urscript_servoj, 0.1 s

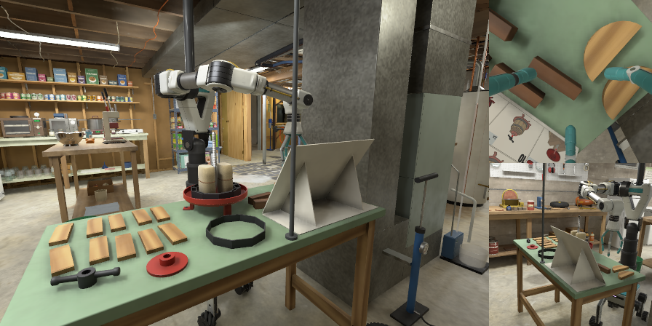R joints 91 12 -105 71 -86 77 161, 567 51 130, -1 -2 -100, 22 97 -2, 97, tips 0 -55 199, 48 28 200, -47 27 199. Torso joints 383. Base. Camera 1010 -973 342, -56 81 -18, 82 57 -1
servoj([1.5944, 0.2103, -1.8246, 1.2316, -1.4943, 1.3515, 2.8107])
rq_move(114)
set_thumb([0.000, -0.055, 0.199])
set_index([0.048, 0.028, 0.200])
set_middle([-0.047, 0.027, 0.199])
set_torso([0.383])
set_base([0.000, 0.000, 0.0000])

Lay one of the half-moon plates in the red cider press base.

servoj([1.5220, -0.0113, -1.8356, 0.9728, -1.4993, 1.3538, 2.8102])
rq_move(113)
set_middle([-0.047, 0.028, 0.199])
